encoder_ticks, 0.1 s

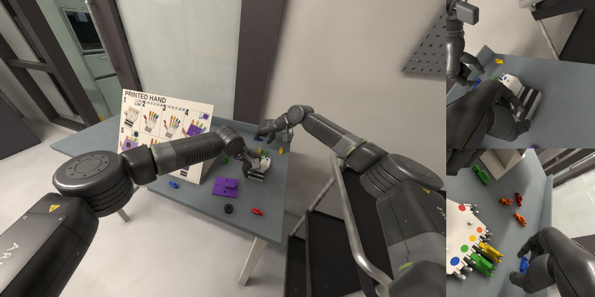R joints 86 52 -72 66 92 -54 -48, 670 -368 53, 29 -19 -94, 62 78 3, 14, tips 15 26 125, 15 68 126, 7 43 68, -10 41 61, -21 39 55. L joints 96 -9 -94 63 88 -49 5, 506 -233 27, 0 -1 -100, -37 93 -1, 5, tips 15 -32 125, 15 -62 125, 6 -44 74, -10 -40 66, -21 -40 60. Torso joints 213. Base. Head -14 32. Camera 142 -24 470, 76 -20 -62, -24 -97 3
3031,2635,1225,2802,3098,1428,1498,14,15,26,125,15,68,126,7,43,68,-10,41,61,-21,39,55,3143,1950,980,2768,3049,1493,2103,5,15,-32,125,15,-62,125,6,-44,74,-10,-40,66,-21,-40,60,213,0,0,2048,1891,2407

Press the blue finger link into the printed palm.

3039,2554,1245,2656,3105,1434,1353,15,15,25,125,15,68,126,7,41,70,-10,40,63,-21,39,57,3140,1948,977,2764,3049,1490,2100,6,16,-32,125,14,-64,127,6,-43,74,-10,-40,66,-21,-40,60,212,0,0,2048,1892,2407
